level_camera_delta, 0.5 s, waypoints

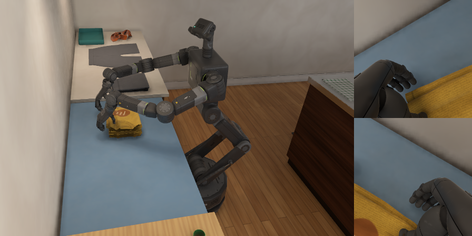R -397 1064 1692, 34 93 -13, -92 31 -22, 49, tips 15 15 125, 21 79 126, 4 79 125, -12 79 122, -27 81 109. L -352 1070 1522, 25 93 27, 92 -31 22, 53, tips 15 -12 125, 21 -81 126, 4 -81 126, -13 -81 121, -28 -83 109. Base. Camera 1153, 3 55 84, 100 -6 0

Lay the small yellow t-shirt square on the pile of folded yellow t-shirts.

R509444506503497510501t500500500i500500500m500500500r500500500l500501500 L508439498492503508501t500500500i500500500m500500500r500500500l500500500 B500500500
